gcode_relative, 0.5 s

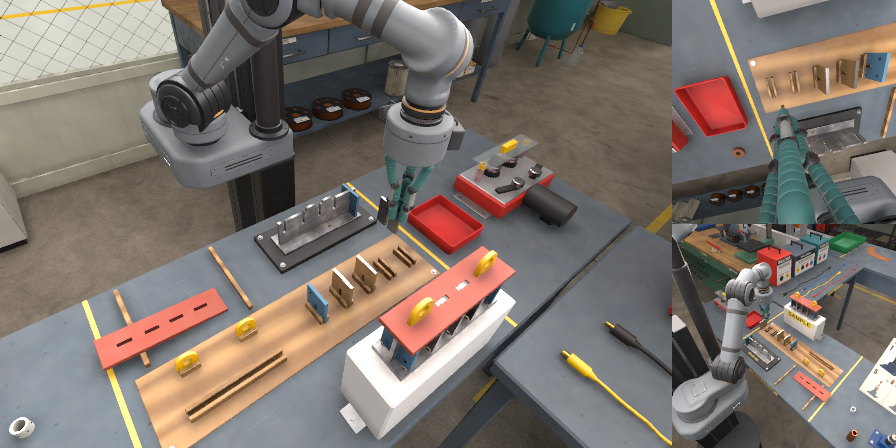R -124 528 118, 0 1 -100, 87 50 0, 8. Base. Camera 304 847 595, -46 -53 -71, -79 61 6

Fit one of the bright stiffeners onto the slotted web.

G91 G1 X35.0 Y-96.1 Z25.9 A0.0 B0.0 C0.0 S0.2
